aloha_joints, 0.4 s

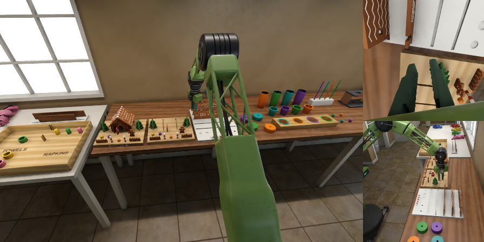R joints 1 51 77 0 52 66, 1014 -11 108, 0 0 -100, -91 -40 0, 22. Torso joints 615. Base. Camera 27 186 757, 80 -9 -60, -11 -99 0
[0.011, 0.890, 1.351, -0.002, 0.905, 1.145, 0.21, 0.615, 0.000, 0.000, 0.000]

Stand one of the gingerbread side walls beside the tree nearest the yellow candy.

[0.063, 0.931, 1.272, 0.001, 0.937, 1.376, 0.21, 0.615, 0.000, 0.000, 0.000]
